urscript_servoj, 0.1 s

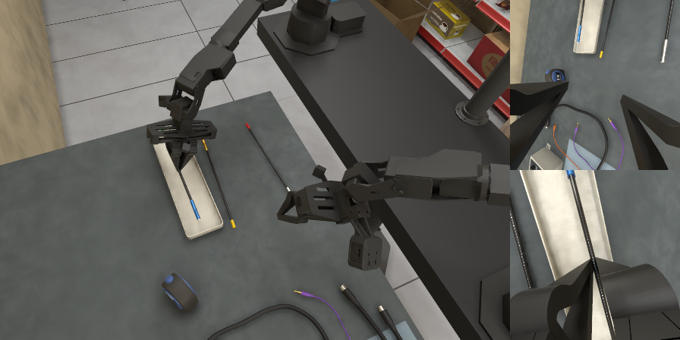R joints 33 49 57 2 51 118, 590 -120 46, 32 24 -92, 94 4 34, 5. L joints 44 8 104 -14 34 135, 433 148 167, 49 -29 -82, -85 6 -53, 66. Camera 632 361 737, -25 -49 -84, -92 39 4
servoj([0.5763, 0.8470, 0.9984, 0.0324, 0.8822, 2.0524]) # right
rq_move(236) # right
servoj([0.7670, 0.1423, 1.8176, -0.2357, 0.6007, 2.3489]) # left
rq_move(0) # left

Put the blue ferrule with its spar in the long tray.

servoj([0.5763, 0.8552, 0.9990, 0.0313, 0.8718, 2.0530]) # right
rq_move(255) # right
